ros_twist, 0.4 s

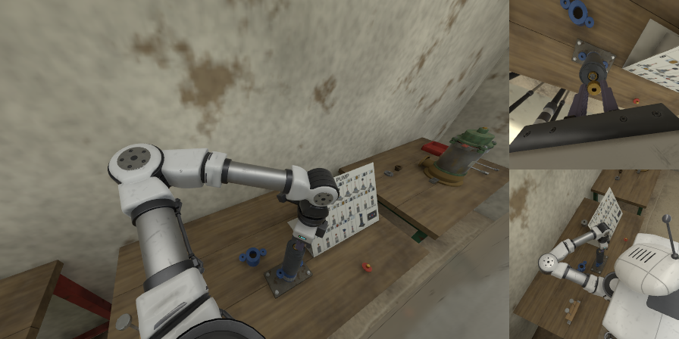R 424 -280 252, 1 1 -100, 57 -82 0, 24. Base. Camera 247 -39 729, 71 -35 -61, -44 -90 0

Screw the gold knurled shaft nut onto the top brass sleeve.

twist: {linear: {x: 0.018, y: 0.012, z: -0.012}, angular: {x: 0.00, y: 0.00, z: 0.00}}
gripper: {position: 0.001}
cmd_vel: {linear: {x: 0.000, y: 0.000}, angular: {z: 0.000}}
